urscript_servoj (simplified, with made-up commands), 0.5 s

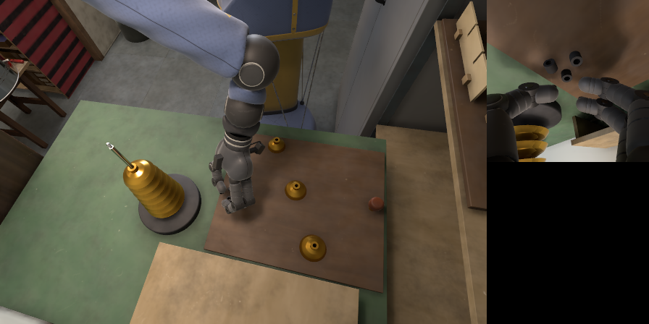R joints 121 26 -127 113 -74 -6 143, 793 -206 980, 35 -29 -89, 84 51 17, 25, tips 0 -24 159, 15 23 160, -15 23 160. Torso joints 652. Base. Camera 1039 -103 1624, -47 -7 -88, 5 99 -10
servoj([2.1050, 0.4469, -2.2096, 1.9714, -1.2867, -0.1120, 2.4890])
rq_move(214)
set_thumb([0.000, -0.024, 0.159])
set_index([0.015, 0.023, 0.160])
set_middle([-0.015, 0.023, 0.160])
set_torso([0.652])
set_base([0.000, 0.000, 0.0000])

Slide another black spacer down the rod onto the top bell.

servoj([2.0978, 0.4467, -2.2123, 1.9721, -1.2809, -0.1226, 2.4889])
set_torso([0.653])
set_base([0.000, 0.000, 0.0001])
